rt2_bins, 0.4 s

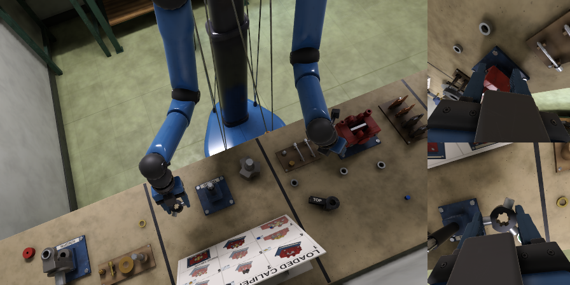R 495 -439 124, 33 0 -94, -5 -100 -2, 56. L 514 147 104, 7 45 -89, -84 -46 -30, 45. Base. Camera 757 -296 1071, -41 5 -91, 36 93 -11

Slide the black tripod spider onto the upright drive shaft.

0 123 185 178 128 128 82 129 128 128 128 128 128 128 134 128 128 128
